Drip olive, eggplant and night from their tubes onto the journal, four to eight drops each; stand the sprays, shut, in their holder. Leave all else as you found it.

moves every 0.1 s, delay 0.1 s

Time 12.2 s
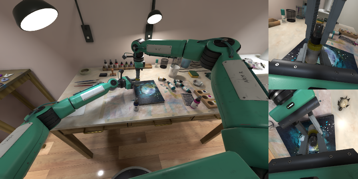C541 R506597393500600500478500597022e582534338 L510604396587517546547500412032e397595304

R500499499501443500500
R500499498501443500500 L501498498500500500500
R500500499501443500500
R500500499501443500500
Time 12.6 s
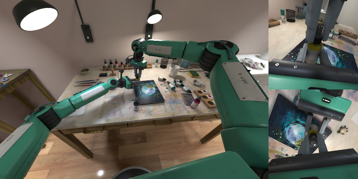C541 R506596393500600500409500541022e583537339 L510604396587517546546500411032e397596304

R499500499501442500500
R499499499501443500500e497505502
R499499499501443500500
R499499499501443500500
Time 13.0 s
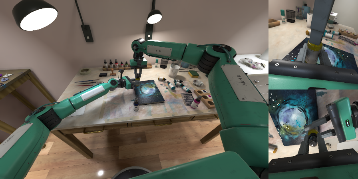C541 R506596393500600499404500471022e583539340 L510604396587517546547500411032e397596304

R499500500501442500500
R499500500501442500500
R499500500501443501500
R499499499501443501500e499504501
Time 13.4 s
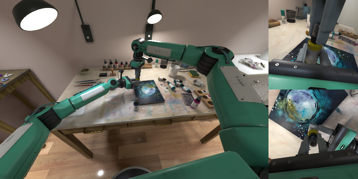C541 R506596393501600499456499410022e583541340 L510604396587517546547500412032e397596304

R499499499501443501500
R499499499501443501500
R499500499501443501500
R499499499501443501500
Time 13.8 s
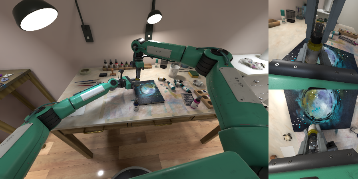C541 R506596393501600499535499406022e583543341 L510604396587517546546500411032e397595304

R499499499501442501500
R498499499501442501500e498504501
R498499499501443501500
R499499499501443501500
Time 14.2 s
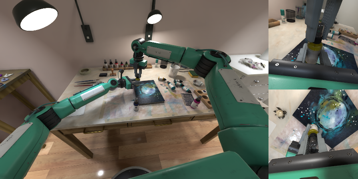C541 R506596393501600499593499462022e583545341 L510604396587517546546500411032e397595304

R499499499501443501500
R499499499500443501500
R499499499500447501500
R499499499501465501500e498501501
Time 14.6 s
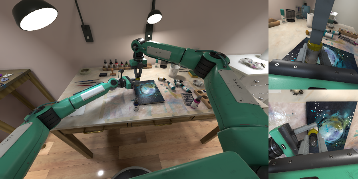C541 R506596393501600499587500550022e583547341 L510604396587518546546500411032e397595304

hold
R499499498
R499500498500500500500
hold
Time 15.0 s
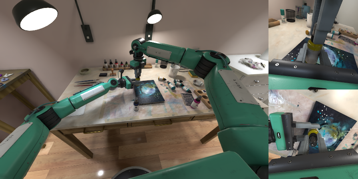C541 R506596393500600500574500567022e584546341 L510604396587518546546500411032e397595304

hold
R499499499500500501512
L500498499
hold
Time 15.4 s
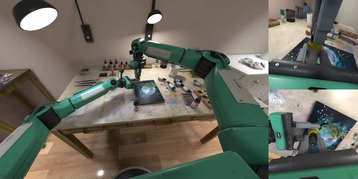C541 R506596393500600500574500567031e583546341 L510604396587517546546500411032e397595304

hold
R500499499500504500500
R500499499500522500500
R500499499500541500500
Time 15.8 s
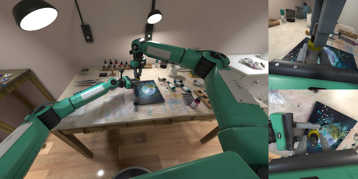C541 R506596393500600499575501566034e584546341 L510604396587517546546500411032e397595304

R500499499500551500500
R500499499500553499500
R500499498500553499500
R500498498500553500500e498495500
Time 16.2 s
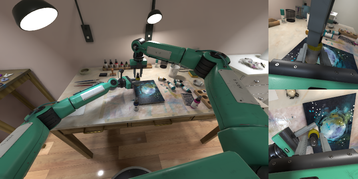C541 R506596393500600499600500507034e583546341 L510604396587517546546500411032e397595304

R500498499500553500500
R500499499500553500500
R499500499500553500500
R500499499500553500500
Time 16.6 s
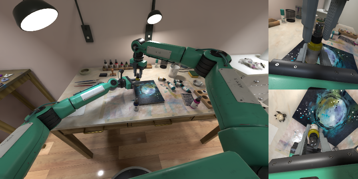C541 R506596393500600499571499429034e583544341 L510604396587517546546500411032e397595304

R500499499500553500500
R500499498501553500500
R500499499500553500500e496494500
R500498499500554500500
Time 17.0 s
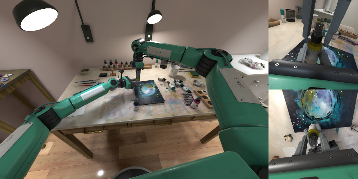C541 R506597393500600500512500401034e584543340 L510604396587517546546500411032e397595304

R499498499500554500500
R499499498500553500500
R500499499500553500500
R500499499500553500500
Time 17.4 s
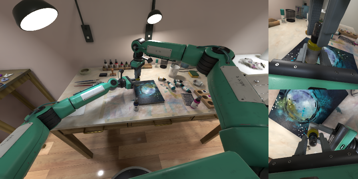C541 R506596393500600500439500420034e583541340 L510604396587517546546500411032e397595304

R500499499500553500500
R499499498500553500500e495494500
R500499498500553499500
R500498498500550499500
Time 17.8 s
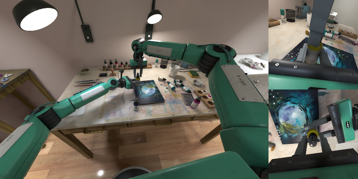C541 R506596393500600500401500484034e583538339 L510604396587517546546500411032e397595304

R500498499500532500500
hold
R500500499500502500500
hold
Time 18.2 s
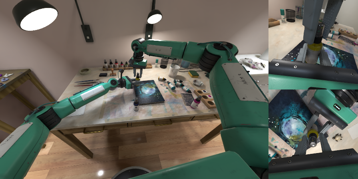C541 R506596393500600500405500531034e583537339 L510604396587517546546500411032e397595304

hold
R500499499500500500466
hold
hold
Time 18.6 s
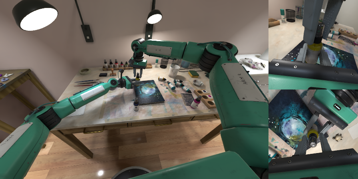C541 R506596393500600500405500531026e583537339 L510604396587517546546500411032e397595304

hold
R499498499500496500500
R499498499500477500500
R499498499500456500500
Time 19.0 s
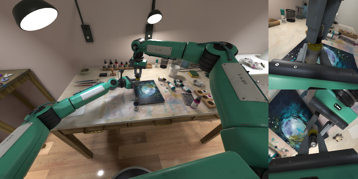C541 R506596393500600500404501527022e583537339 L510604396587517546547499411032e397595304

R500499499500444501500
R500499499500442501500e499506502
R500499499501442500500
R499498499501442500500
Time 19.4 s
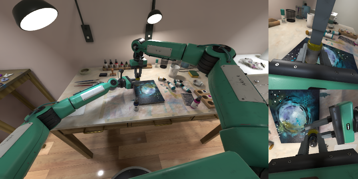C541 R506596393500600499408500461022e583539340 L510604396587517546547499411032e397595304

R499499499501442500500
R499499499501442500500
R500499499501442500500
R499499499501442500500
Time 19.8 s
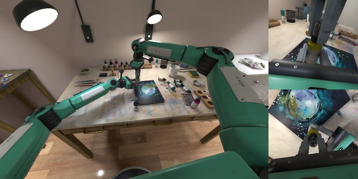C541 R506596393500600499467499406022e584542340 L510604396587517546547500411032e397596304

R499499499501442500500e497503501
R499498499501442500500
R499498499501442500500
R499498499501442500500
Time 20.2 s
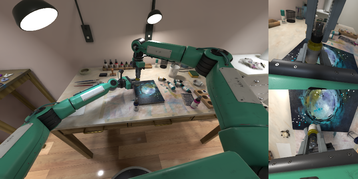C541 R506596393500600499556499417022e583544341 L510604396587517546546500411032e397596304

R499499499501442500500
R499499499501442501500
R499499499501442501500e498502501
R499498499501441501500
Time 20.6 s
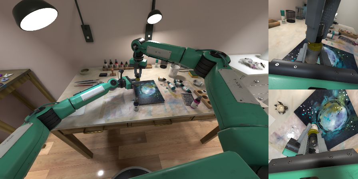C541 R506596393501600499597499475022e583546341 L510604396587517546546501411032e397596304

R499498499501441501500
R499498499501446501500
R500496499501465500500
R500495499
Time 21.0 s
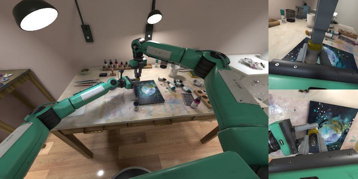C541 R506596393500600500584500554022e584546341 L510604396587517546546500411032e397595304

hold
hold
hold
R500484499
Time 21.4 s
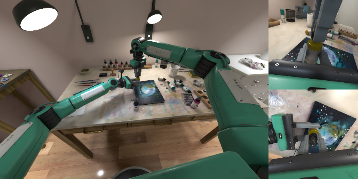C541 R506595393500600500577500564022e583546341 L510604396587517546546500411032e397595304

R500469499
R499457498
R499458497
R501466497
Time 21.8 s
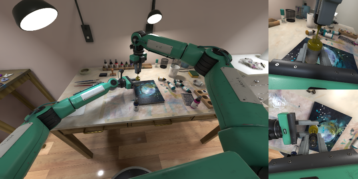C541 R506584393500600500577500564022e582542340 L510604396587517546546500411032e397595304

R503478496
R505488493
R508494490
R511500486
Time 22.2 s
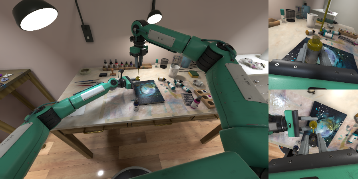C541 R507574392501600500577500564022e582537339 L510604396587517546546500411032e397595304

R513504483e519501495
R513511482
R511517484
R510528485
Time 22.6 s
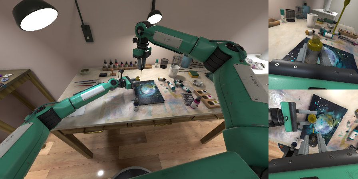C541 R512576386500600500577500563022e590537337 L510604396587517546546500411032e397595304

R510535487
R509538488
R508534490
R505520493
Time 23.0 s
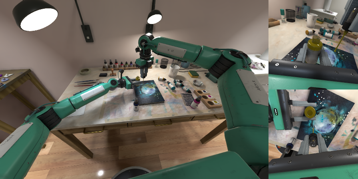C541 R516590381500600500577500563022e598544336 L510604396587517546546500411032e397595304

R502507496
R501499497
hold
R501498498
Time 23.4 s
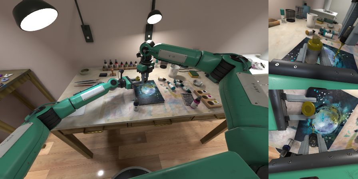C541 R517596379500600500577500564022e600547336 L510604396587517546546500411032e397595304

R501498498
R502499498
R502499498
R501499497
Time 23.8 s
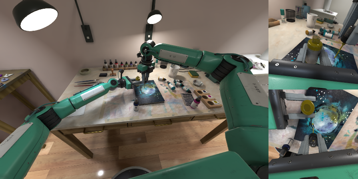C541 R518595379500600500577500564022e601547335 L510604396587517546546500411032e397595304

R501499497
hold
R501498498
R502498498
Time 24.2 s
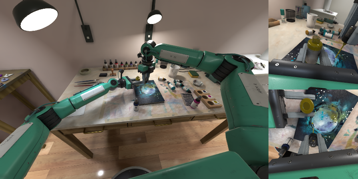C541 R519595378500600500577500564022e602547335 L510604396587517546546500411032e397595304

R502499498
R501499498
R501499498
R501499498
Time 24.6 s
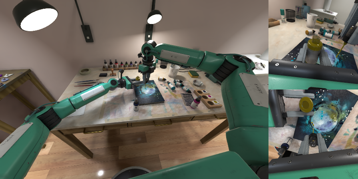C541 R520595378500600500577500564022e603547335 L510604396587517546546500411032e397595304

R501499497
R501499497
R501499498
R501499498
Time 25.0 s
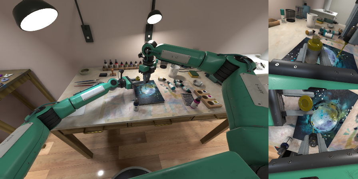C541 R520595377500600500577500563022e603547334 L510604396587517546546500411032e397595304

R501499498
R502499497
hold
R501499498
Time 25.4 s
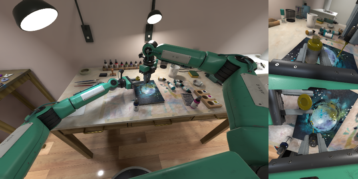C541 R521595377500600500577500564022e604548334 L510604396587517546546500411032e397595304

R501498498
R502499498
R502499498
R501499498
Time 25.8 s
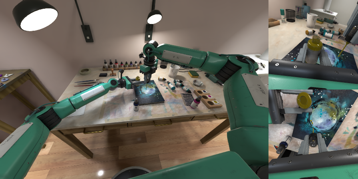C541 R522595376500600500577500564022e605548334 L510604396587517546546500411032e397595304

R501499497
hold
R501499498
hold
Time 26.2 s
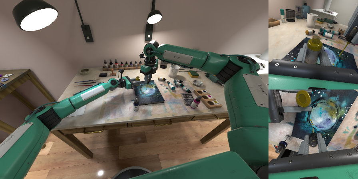C541 R522595376500600500577500563022e605548333 L510604396587517546546500411032e397595304

hold
hold
R500498498
R501498497
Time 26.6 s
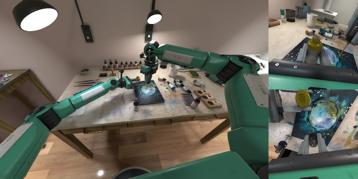C541 R523595376500600500577500564022e606548333 L510604396587517546546500411032e397595304

R502499497
R502499498
R501499498
R501499498
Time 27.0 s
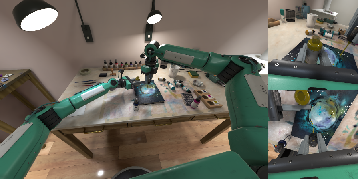C541 R523595375500600500577500564022e607548333 L510604396587517546546500411032e397595304

R501499497
R502499497
hold
R502499498
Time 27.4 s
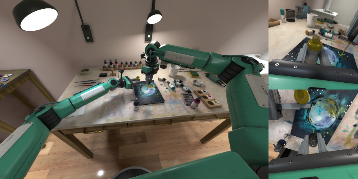C541 R524595374500600500577500564022e607548332 L510604396587517546546500411032e397595304

hold
R502499498
R501498497
R502498497
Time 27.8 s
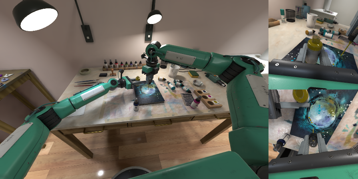C541 R525595374500600500577500564022e608548332 L510604396587517546546500411032e397595304

Re501497499
R501499498
R501499497
hold
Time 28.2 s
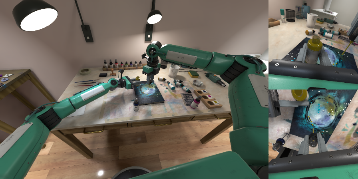C541 R526595374500600500577500564022e609547331 L510604396587517546546500411032e397595304

R502499498
R502499498
hold
R501499497
